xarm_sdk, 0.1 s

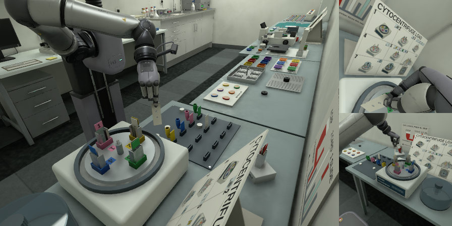R 530 -212 231, 5 -2 -100, 64 -76 5, 0, tips 12 34 105, 14 43 106, 6 37 54, -9 35 49. Base. Camera 855 -568 489, -52 67 -52, 81 59 -5
arm.set_servo_cartesian([530.1, -211.7, 231.3, 177.3, -1.2, 40.1])
arm.set_gripper_position(0)
arm.move_thumb(12.3, 34.5, 104.9)
arm.move_index(13.9, 43.5, 105.6)
arm.move_middle(5.5, 37.4, 54.4)
arm.move_ring(-8.5, 34.7, 48.5)
base.move(0.0, 0.0, 0.0)

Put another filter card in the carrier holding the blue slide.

arm.set_servo_cartesian([510.7, -281.0, 248.4, 177.1, -0.1, 22.1])
arm.move_thumb(13.4, 44.5, 101.9)
arm.move_index(14.9, 36.5, 103.5)
arm.move_middle(5.6, 37.5, 54.3)
base.move(0.0, 0.1, 0.0)
